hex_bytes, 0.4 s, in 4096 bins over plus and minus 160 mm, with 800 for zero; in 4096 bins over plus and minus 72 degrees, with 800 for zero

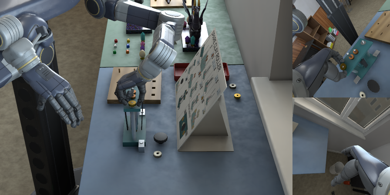R -238 714 992, 0 100 0, 90 0 -44, 96, tips 15 -12 123, 21 106 124, 4 106 125, -13 107 122, -28 104 102. L -72 918 1327, 0 100 1, 92 0 -38, 30, tips 16 -24 124, 24 -69 126, 6 -69 125, -10 -40 65, -22 -39 57. Base. Camera 1100, -2 56 83, 100 3 0

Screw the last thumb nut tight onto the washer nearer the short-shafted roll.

7FB80180280080080000080080080080080080080080080080080080080080080084380069D7F67F17DDB1C80080080080080080080080080080080080080980181C800800800
